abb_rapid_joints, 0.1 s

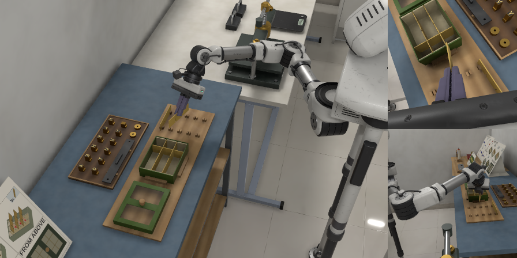R joints 61 91 -80 103 -65 67 -37, 763 50 112, 15 61 -78, 97 -23 0, 1. Torso joints 556. Camera 213 1261 1314, 27 -67 -70, -93 -38 0
MoveAbsJ [61.1,90.7,-80.4,103.1,-64.6,67.1,-37.2], vmax, fine, tool0;
g_MoveTo 1.2;
Set_torso [556.4];

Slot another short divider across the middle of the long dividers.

MoveAbsJ [61.1,98.3,-84.9,114.0,-76.7,52.2,-5.9], vmax, fine, tool0;
g_MoveTo 0.0;
